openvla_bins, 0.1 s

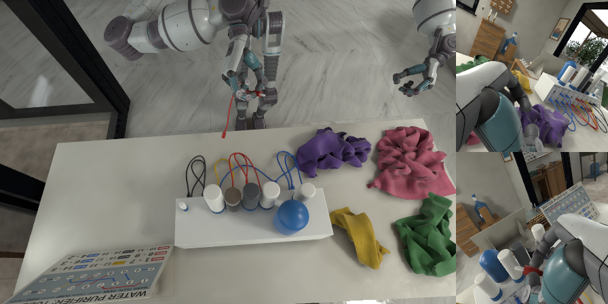R 82 -162 688, 56 76 32, -72 64 -26, 1, tips 25 42 133, 28 70 136, 9 56 78. L 670 -258 950, -87 32 37, -4 -81 59, 12, tips 24 -35 133, 26 -81 135, 8 -55 93. Base. Camera 970, -5 -43 -90

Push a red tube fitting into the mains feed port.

128 128 128 128 128 128 1 128 128 128 128 128 128 128 128 128 128 128 128 128 128 128 27 128 128 128 128 128 128 128 128 128 127 134 128
